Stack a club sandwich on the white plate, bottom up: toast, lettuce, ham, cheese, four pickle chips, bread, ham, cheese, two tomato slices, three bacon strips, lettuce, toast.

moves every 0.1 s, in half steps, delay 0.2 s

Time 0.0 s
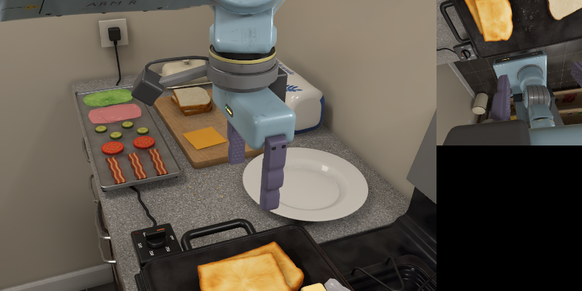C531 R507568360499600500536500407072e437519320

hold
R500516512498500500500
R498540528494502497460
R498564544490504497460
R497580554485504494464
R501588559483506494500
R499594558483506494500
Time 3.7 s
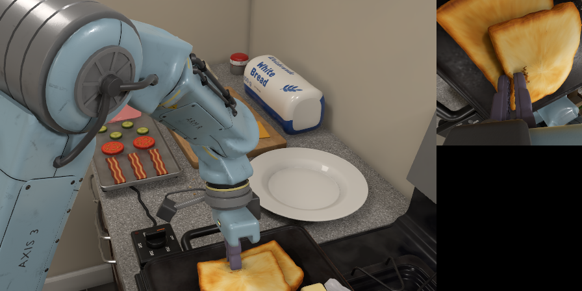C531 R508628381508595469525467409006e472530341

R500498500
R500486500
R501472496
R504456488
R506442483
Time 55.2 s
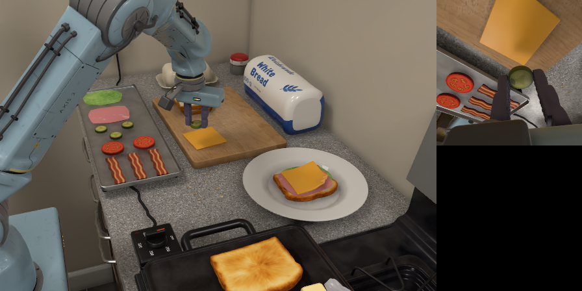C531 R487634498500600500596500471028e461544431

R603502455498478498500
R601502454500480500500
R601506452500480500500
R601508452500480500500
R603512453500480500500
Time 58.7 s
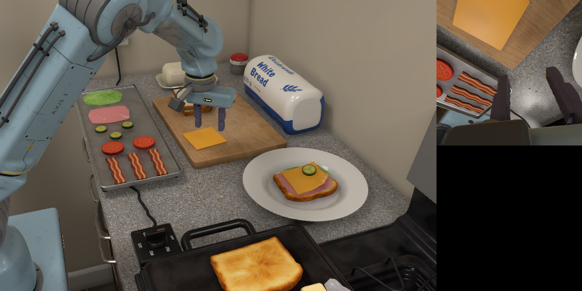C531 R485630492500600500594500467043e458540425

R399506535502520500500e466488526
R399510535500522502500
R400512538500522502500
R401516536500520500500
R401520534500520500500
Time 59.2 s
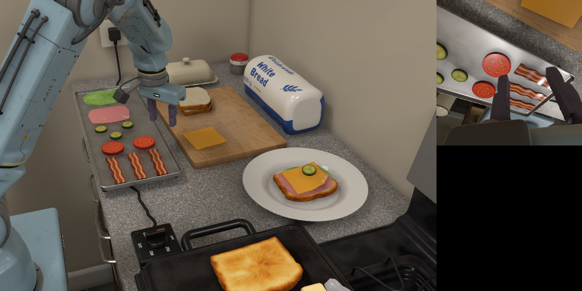C531 R461632500500600500587500450043e450537432

R405528534500518502500
R413536531500514502500
R437542522
R462538513
R485524506
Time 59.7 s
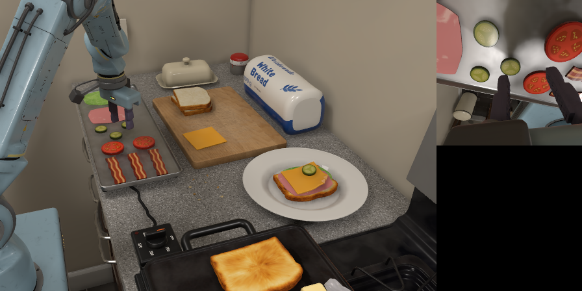C531 R435641510500600500578500437043e440539446

hold
hold
R500500500
R500502500
R500512500
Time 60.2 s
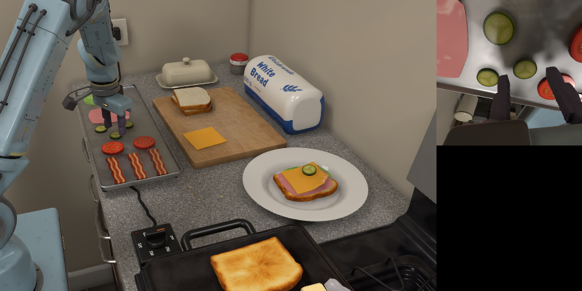C531 R433644510500600500578500437043e440540448

R500524498
R500522500
R502514500
R507506495
R511502491
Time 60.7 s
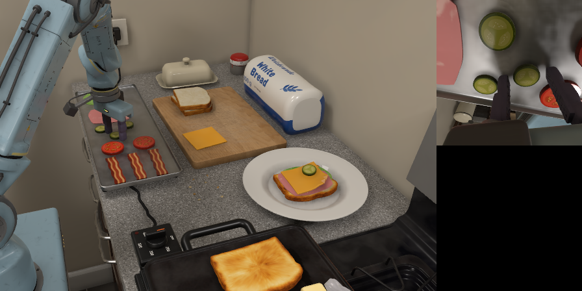C531 R433648510500600500578500437043e441542451

R509502493
hold
hold
R500502498500500500485
hold
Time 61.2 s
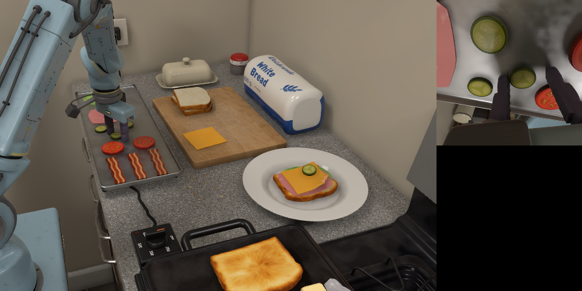C531 R434648509500600500578500437043e441542450

hold
hold
R500502500502500500497
hold
R500494502
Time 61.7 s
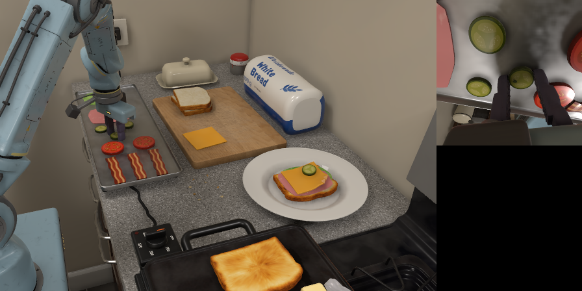C531 R435648509501600500578499437028e441541450

R502480500500500502500
R506466497
R515462494
R515470494
R508486497
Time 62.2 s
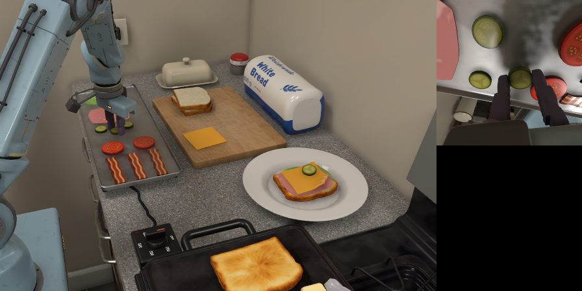C531 R436642508500600500578500437027e440539446

hold
hold
hold
R526490487
R556480475e520492466
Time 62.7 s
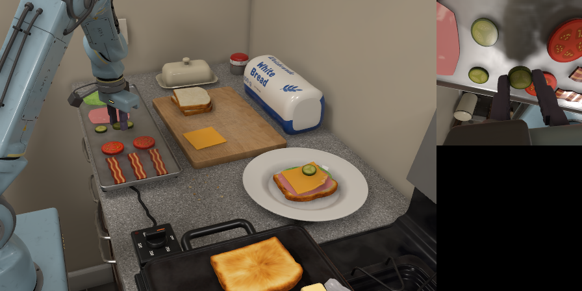C531 R437640508500600500578500437027e440538444

R581476464e528492455
R594482458500502500500e528494453
R599486454e530496455
R601490452e531500460
R603494455e533504464
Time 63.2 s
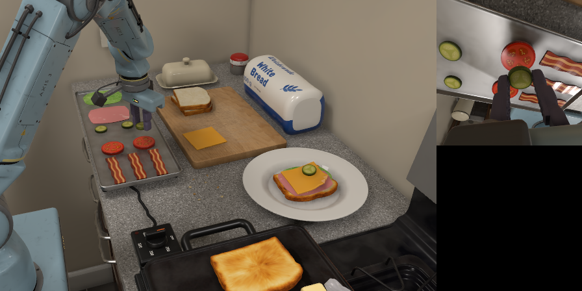C531 R455636500500600500577500437027e445537436

R603496455500502498500e533510464
R601498454e534512468
R601498454e536514470
R603500455e538516473
R599502454498502500500e540522475
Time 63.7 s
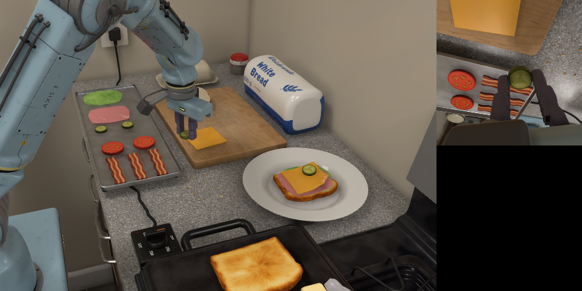C531 R483634487500600500577500436027e454538425

R599502454
R601506454
R601508454
R601510454500502500500
R601512454
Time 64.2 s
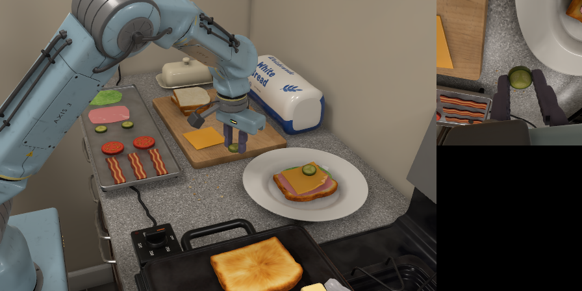C531 R513635473500600500577500436027e468546417

R599516454500502498500
R592522457
R581528462
R558532473
R536534484
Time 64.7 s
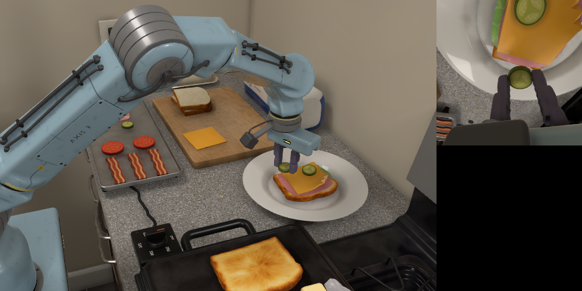C531 R538641461500600500576500435027e480558414

R515526494
R502516500500502500508
R496506503
R495502505
hold
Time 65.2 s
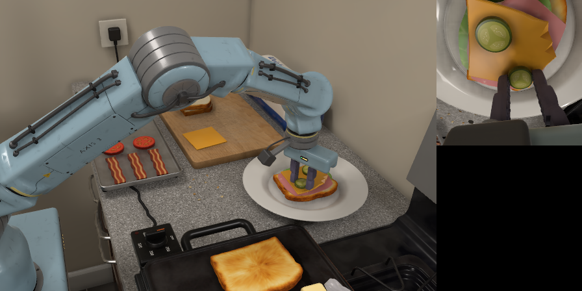C531 R542646460500600500575500434030e483562414

R498498502
hold
hold
hold
hold
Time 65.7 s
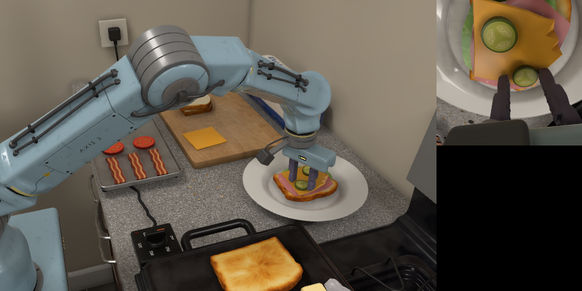C531 R542646460500600500575500434035e483562414

hold
hold
hold
hold
hold
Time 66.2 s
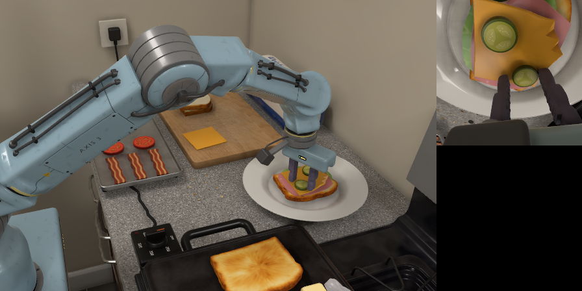C531 R542646460500600500575500434035e483562414

hold
hold
hold
hold
R500488500
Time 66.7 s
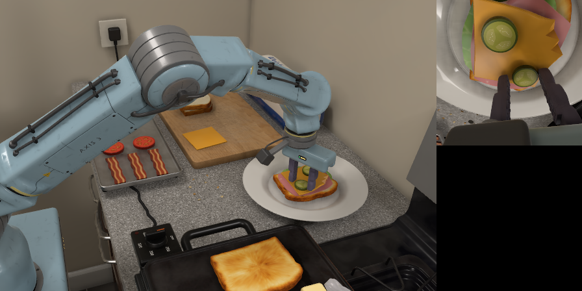C531 R542646460500600500575500434035e483562414

R498476502
R483462508500498500500e487480494
R465456520
R443456533500494500500
R421464546500492500500
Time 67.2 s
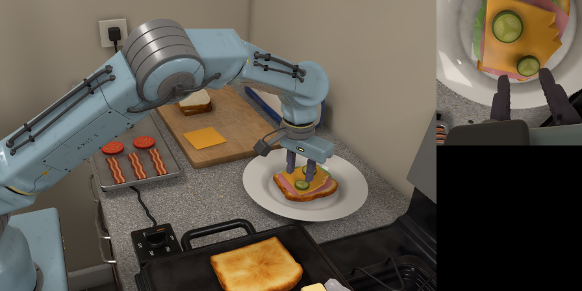C531 R538639462500600500576500435035e480558413

R411474553500490500500
R408480555500490500508
R409486553500490500500
R408488555500490500500
R408492555500490502500
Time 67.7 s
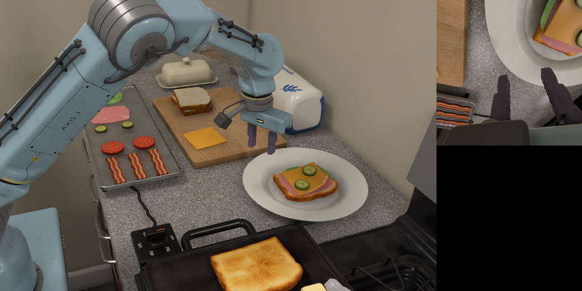C531 R515632476501600500581500442043e468547418

R409494553500492502500
R407496553500492500500e471484522
R406498555500490500500
R408502555500490500500
R406502557500490500500
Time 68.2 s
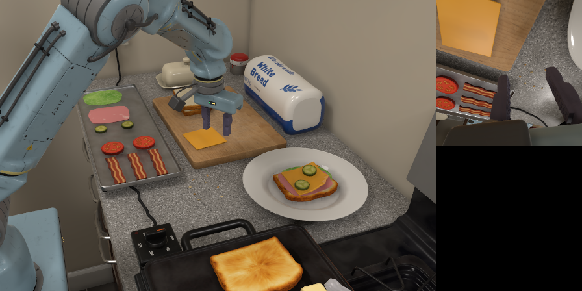C531 R493630489500600500585500448043e461542424

R406504555500490500500
R409508553500490502500
R409510553500490502500
R408512555500490500500
R409516553502492500500
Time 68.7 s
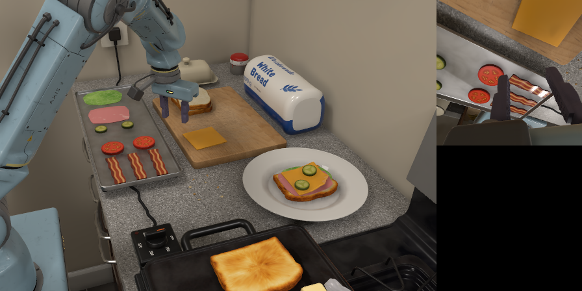C531 R468632504500600500590500456043e453540434

R409520553502492500500
R413526551500492500500e485520553
R419534548500494500500
R441542535500496502500
R465538520
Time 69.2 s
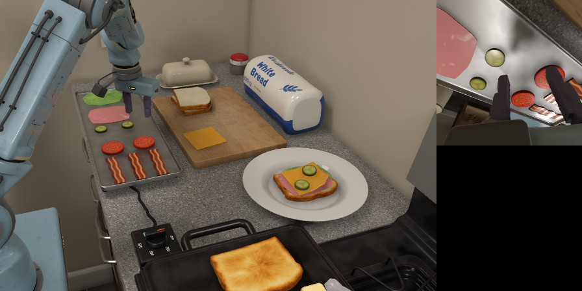C531 R443637518500600500593500464043e447543447

R485524510
hold
hold
hold
R500512500
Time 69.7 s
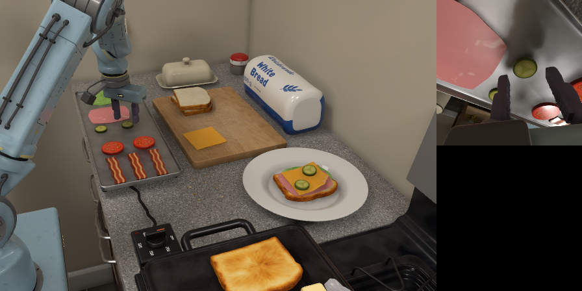C531 R437644522500600500594500465043e446548455

R500524502
R500524502
R500516500
R506506497
R513502496
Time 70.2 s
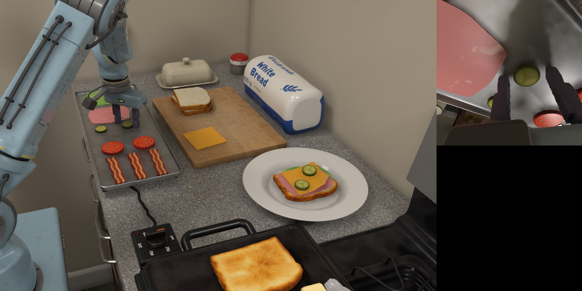C531 R437648523500600500594500465043e446549457

R511502495
hold
hold
R502500500500500500485
hold
